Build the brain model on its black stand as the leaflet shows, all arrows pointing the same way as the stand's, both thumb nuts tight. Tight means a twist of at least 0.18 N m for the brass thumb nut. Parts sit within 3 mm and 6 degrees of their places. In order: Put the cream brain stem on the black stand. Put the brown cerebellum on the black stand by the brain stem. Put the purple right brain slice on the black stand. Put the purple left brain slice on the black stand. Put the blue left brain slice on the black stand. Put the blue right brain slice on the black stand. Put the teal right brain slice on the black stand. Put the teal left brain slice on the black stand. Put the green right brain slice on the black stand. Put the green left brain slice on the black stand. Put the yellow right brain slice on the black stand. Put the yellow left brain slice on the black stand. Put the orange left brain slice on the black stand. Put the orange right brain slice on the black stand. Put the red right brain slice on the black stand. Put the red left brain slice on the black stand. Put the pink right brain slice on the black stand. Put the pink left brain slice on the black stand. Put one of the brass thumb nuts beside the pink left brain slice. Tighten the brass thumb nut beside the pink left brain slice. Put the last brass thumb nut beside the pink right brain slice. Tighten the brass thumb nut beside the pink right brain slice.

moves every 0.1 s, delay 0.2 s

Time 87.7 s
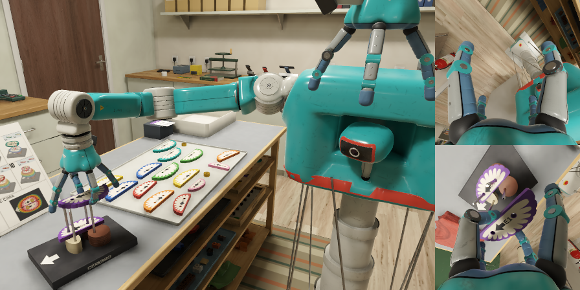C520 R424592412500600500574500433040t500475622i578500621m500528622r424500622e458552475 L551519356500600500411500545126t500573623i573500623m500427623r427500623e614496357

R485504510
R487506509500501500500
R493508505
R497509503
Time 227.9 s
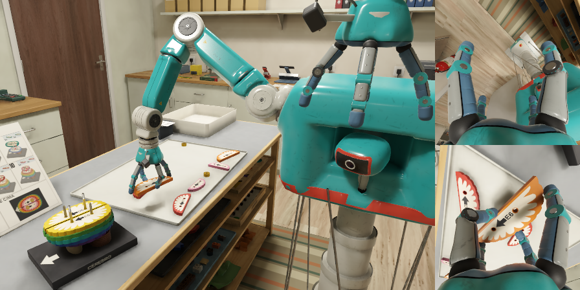C520 R449615473500600500429500570044t500471622i576500622m500527622r425500622e479504503 L546524351500600500411500546126t500573623i573500623m500427623r427500623e609501350

R491481477499539500500
R491481479499539500500
R491482479499540500500
R491483479499540501500
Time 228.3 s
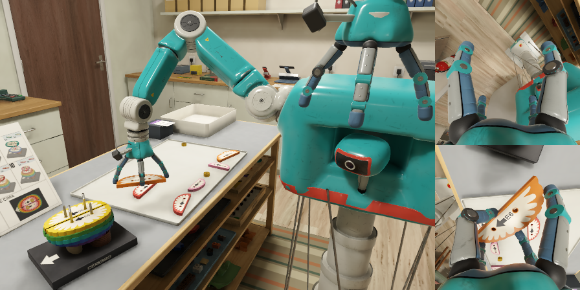C520 R444606463500600501479499598044t500471622i576500622m500527622r425500622e479503501 L546524351500600500411500546126t500573623i573500623m500427623r427500623e609501350

R492484480499539501500
R491485480499539500500
R491488478499539500500
R490492476500539500500e490509494
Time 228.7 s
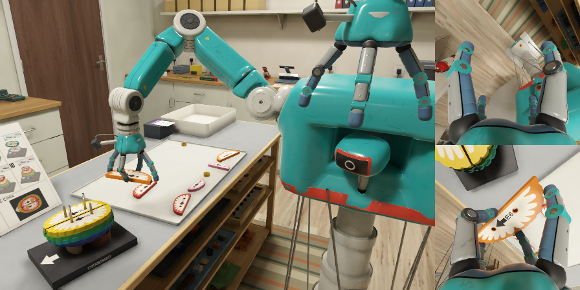C520 R440598454500600500538500593044t500471622i576500622m500527622r425500622e478502498 L546524351500600500411500546126t500573623i573500623m500427623r427500623e609501350

R490495475500539500500e487514495
R490496475499540500500e486518495
R490497475499540500500
R489498473499539501500
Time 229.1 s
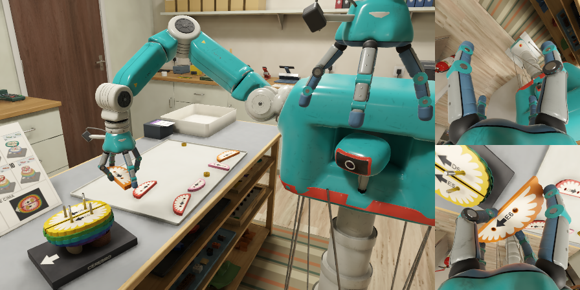C520 R436594443500600501582499557044t500471622i576500622m500527622r425500622e472508496 L546524351500600500411500546126t500573623i573500623m500427623r427500623e609501350

R488499473500539500500
R487499472500540500500e475565490
R487499469499540500500
R488499466499538501500
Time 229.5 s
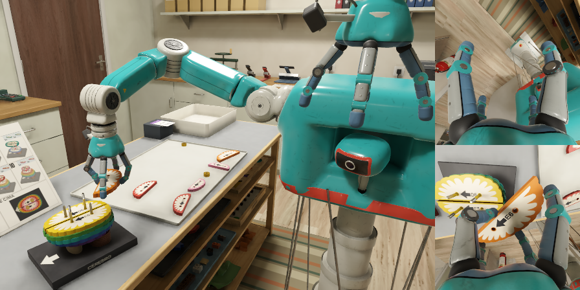C520 R431593432500600500600500501044t500471622i576500622m500527622r425500622e463526495 L546524351500600500411500546126t500573623i573500623m500427623r427500623e609501350

R487500467500535500500
R488500471500528500500
R491501477500519500500
R494500486500511500500
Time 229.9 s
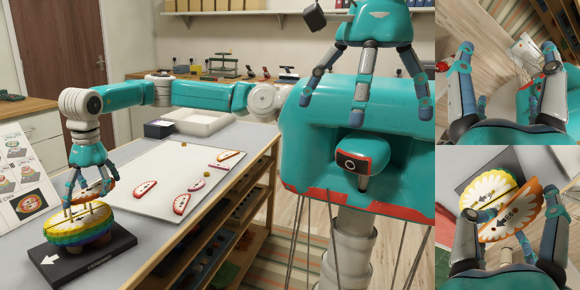C520 R425592417500600500585500448044t500471622i576500622m500527622r425500622e455546483 L546524351500600500411500546126t500573623i573500623m500427623r427500623e609501350

R497500495
R498500500500501501500
hold
R500500501
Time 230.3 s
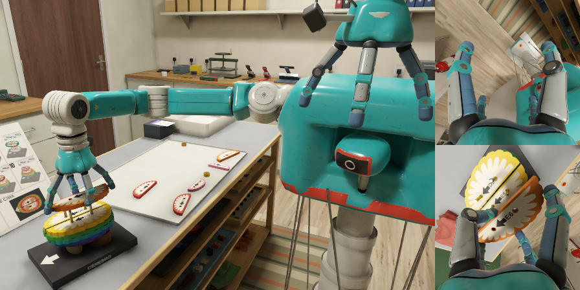C520 R422592410500600500573500432044t500471622i576500622m500527622r425500622e454550475 L546524350500600500411500546126t500573623i573500623m500427623r427500623e609501350

hold
hold
hold
hold
hold
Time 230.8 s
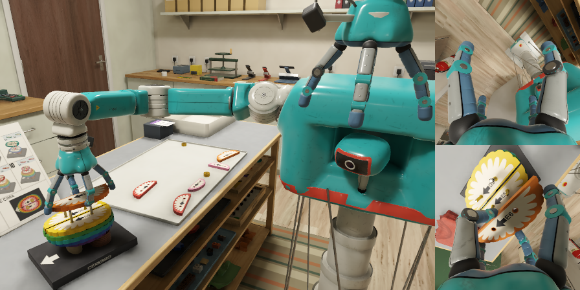C520 R422592410500600501573501432044t500471622i576500622m500527622r425500622e454550475 L546524351500600500411500546126t500573623i573500623m500427623r427500623e609501350

hold
hold
hold
R500500501
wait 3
R493501506
R489503510500501499500
R491506509
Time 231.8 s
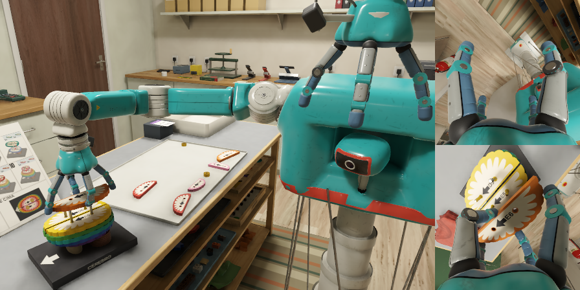C520 R422592410500600501573501432044t500471622i576500622m500527622r425500622e454550475 L546524351500600500411500546126t500573623i573500623m500427623r427500623e609501350

R495508504
R498509502
R499509501
R499509501
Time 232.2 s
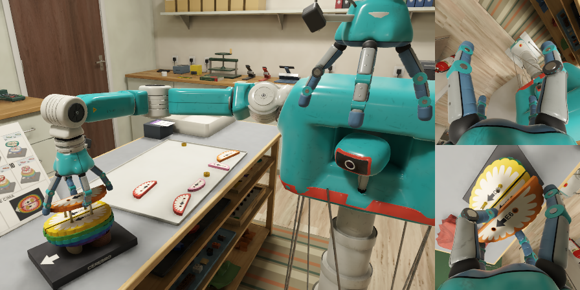C520 R420595413501600500573500431044t500471622i576500622m500527622r425500622e454550476 L546524351500600500411500546126t500573623i573500623m500427623r427500623e609501350

R499508501
R499508501
R500508501
R500505501
